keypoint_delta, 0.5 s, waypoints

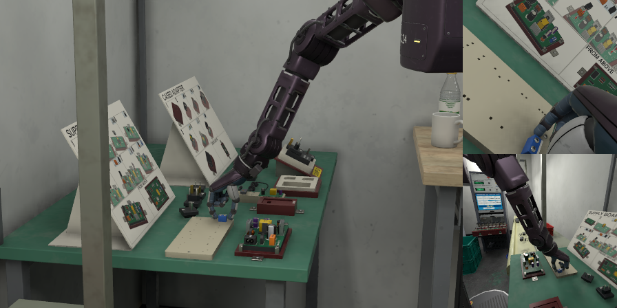R -17 550 1769, 0 100 0, -98 0 19, 14, tips 12 21 104, 13 58 105, 6 37 62, -8 34 55, -18 33 49. Base. Camera 579, 0 22 98, 100 -1 0

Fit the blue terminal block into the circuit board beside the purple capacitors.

R500502500494500501504499499t500504500i500494500m500500500l500500500
